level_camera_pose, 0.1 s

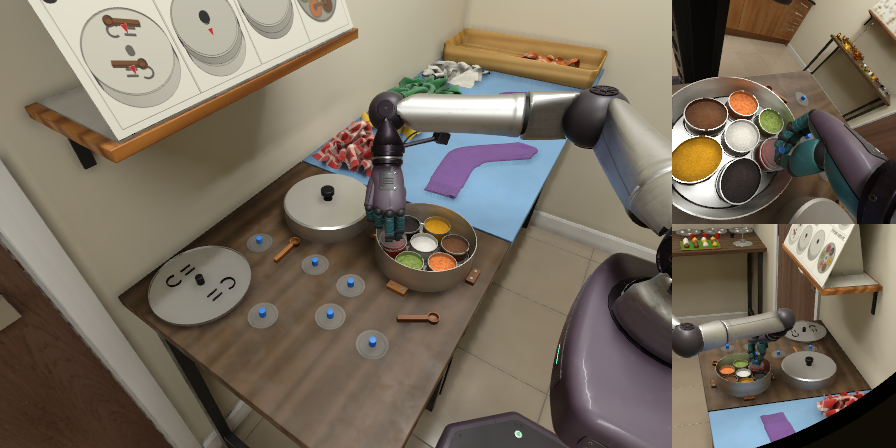R 101 561 590, 3 100 0, -10 0 -100, 3, tips 15 38 124, 24 57 125, 6 56 125, -10 43 56, -22 42 51. Base. Camera 1465, -2 67 74, 100 3 0
R525640397503600500490500400003t500500500i500500500m500500500r500500500l500500500 B500500500

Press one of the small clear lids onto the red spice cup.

R525643397503600500490500400000t502516494i498491496m500493496l501499501
